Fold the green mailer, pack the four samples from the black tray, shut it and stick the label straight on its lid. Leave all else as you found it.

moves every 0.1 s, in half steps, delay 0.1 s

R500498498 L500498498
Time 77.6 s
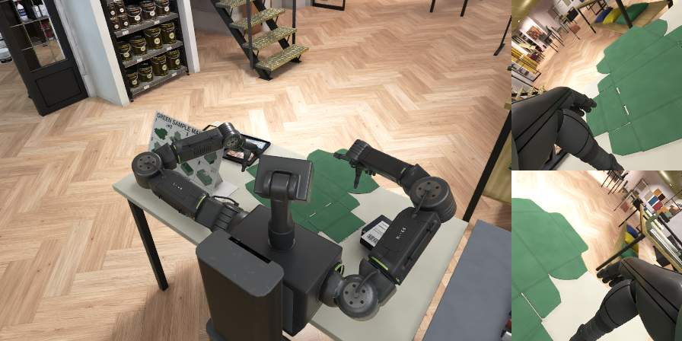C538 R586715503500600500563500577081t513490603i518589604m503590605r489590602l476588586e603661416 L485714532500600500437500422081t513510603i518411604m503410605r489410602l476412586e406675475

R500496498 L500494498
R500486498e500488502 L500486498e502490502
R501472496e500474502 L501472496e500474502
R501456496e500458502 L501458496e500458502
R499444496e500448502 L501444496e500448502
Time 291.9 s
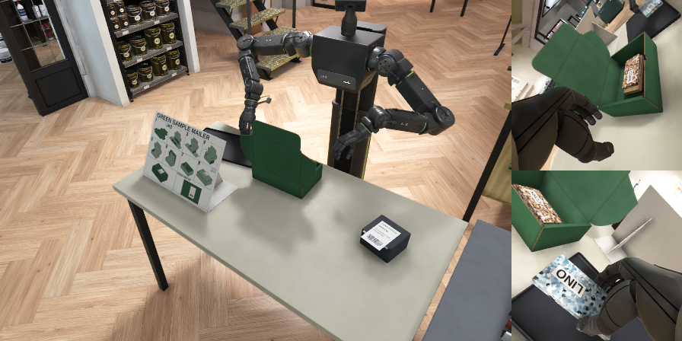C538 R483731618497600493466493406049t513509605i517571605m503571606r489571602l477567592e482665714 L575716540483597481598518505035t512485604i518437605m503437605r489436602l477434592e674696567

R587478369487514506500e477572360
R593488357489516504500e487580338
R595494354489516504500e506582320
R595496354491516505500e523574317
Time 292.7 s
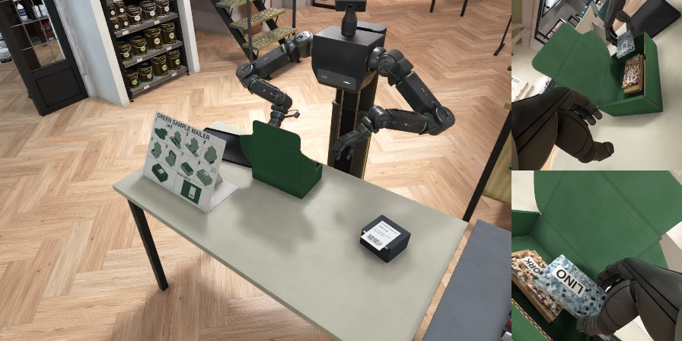C538 R509727576491598484452481414049t513509605i517571605m503571606r489571602l477567592e482685667 L575716540483597481598518505035t512485604i518437605m503437605r489436602l477434592e674696567

R531554448520518487500
R514564474525516484500e532510444
R503562492521512485500e516496462
R500552500516510489500e505484472
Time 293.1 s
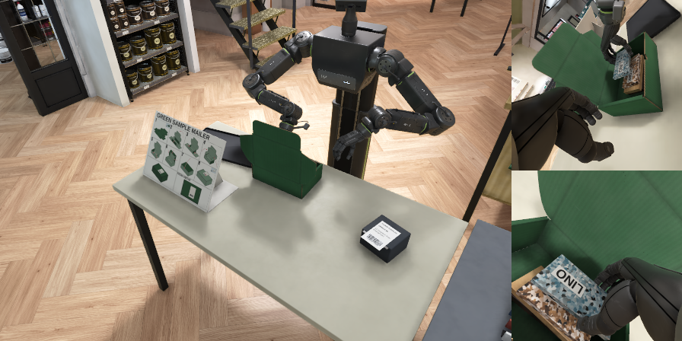C538 R516734565495600493443491418049t513509605i517571605m503571606r489571602l477567592e490690652 L575716540483597481598518505035t512485604i518437605m503437605r489436602l477434592e674696567

R498536502e499482480
R500522502e498482486
R500512502
hold
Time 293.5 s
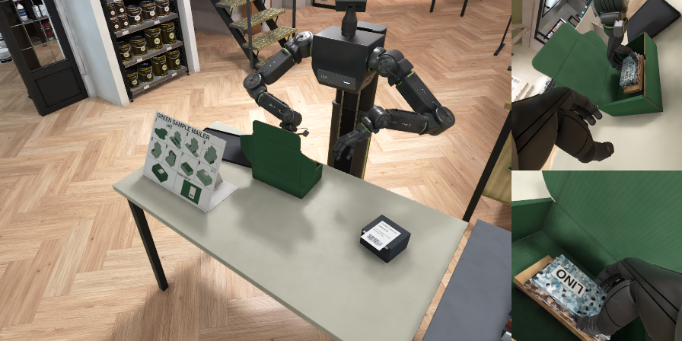C538 R516741565500600500440500420049t513509605i517571605m503571606r489571602l477567592e490688648 L575716540483597481598518505035t512485604i518437605m503437605r489436602l477434592e674696567

hold
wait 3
Rt500531492m501489498
R497498504
hold
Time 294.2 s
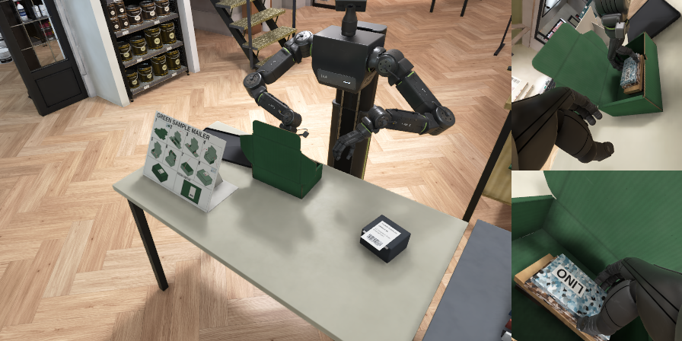C538 R516742565500600500440500420049t513509605i517571605m503571606r489571602l477567592e490687648 L575716540483597481598518505035t512485604i518437605m503437605r489436602l477434592e674696567

hold
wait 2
R499502504
R499504504t500524496i500487499m500492499r500497500
Rt500508500i500496500m500497500r500499500
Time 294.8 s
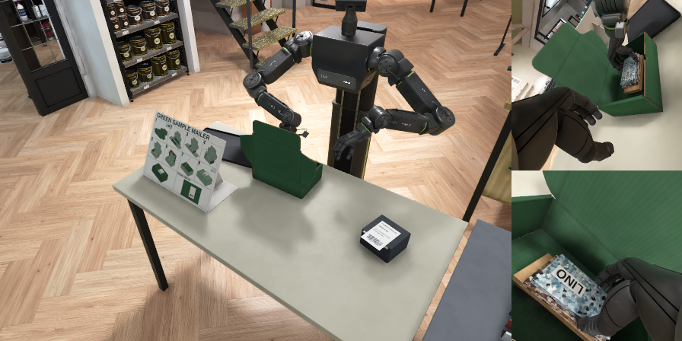C538 R516742565500600500440500420049t512509604i518571605m504571606r489571602l477567592e490687648 L575716540483597481598518505035t512485604i518437605m503437605r489436602l477434592e674696567

Rt500499500i500501500m500501500r500501500l500501500
R500504502t500499500i500501500m500501500r500501500l500502500
Rt500499500i500502500m500502500r500502500l500503500
Rt500498500i500502500m500502500r500503500l500503500
Rt500494500i500506500m500506500r500506500l500506500
